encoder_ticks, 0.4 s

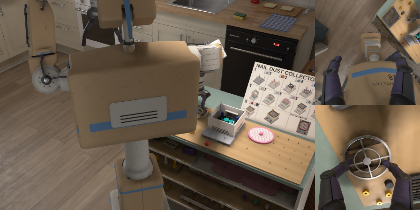R joints 69 31 -112 46 -54 9 -5, 434 -402 33, -1 1 -100, -44 90 1, 76, tips 0 -47 146, 0 46 147. L joints 158 2 -108 93 -70 67 -88, 275 72 559, 0 0 -100, 0 -100 0, 126, tips 0 75 146, 0 -74 147. Torso joints 702. Base. Camera -1074 140 1148, 81 -17 -56, -22 -97 -2
2837,2399,768,2569,1439,2148,1992,76,0,-47,146,0,46,147,3845,2072,819,3106,1247,2809,1044,126,0,75,146,0,-74,147,702,0,0,2048

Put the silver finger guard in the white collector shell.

2823,2384,764,2538,1452,2157,1986,77,0,-47,146,0,46,146,3845,2072,819,3106,1247,2809,1044,126,0,75,146,0,-74,147,702,0,0,2048
